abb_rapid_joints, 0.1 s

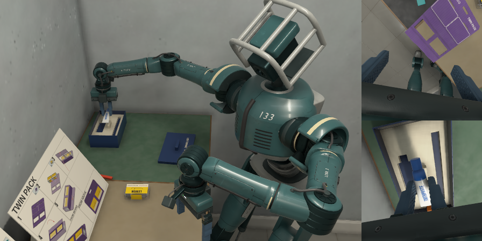R joints 77 83 -84 52 -86 84 92, 353 -704 113, 0 1 -100, -84 54 0, 23. L joints 100 41 -85 98 -81 100 -122, 467 178 257, 0 0 -100, 0 -100 0, 110. Torso joints 389. Base. Camera 883 808 1061, -44 -72 -54, -85 53 -2
T_ROB_R: MoveAbsJ [77.4,82.7,-84.4,51.7,-86.5,83.8,91.6], vmax, fine, tool0;
T_ROB_R: g_MoveTo 23.1;
T_ROB_L: MoveAbsJ [100.0,40.9,-85.1,97.6,-80.9,100.2,-122.0], vmax, fine, tool0;
T_ROB_L: g_MoveTo 110.0;
Set_torso [389.1];
Set_base [0.0,0.0,0.0];

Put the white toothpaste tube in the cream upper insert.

T_ROB_R: MoveAbsJ [75.5,75.0,-84.5,38.7,-85.7,81.5,88.1], vmax, fine, tool0;
T_ROB_R: g_MoveTo 0.0;
T_ROB_L: MoveAbsJ [100.0,40.9,-85.1,97.6,-80.8,100.3,-122.0], vmax, fine, tool0;
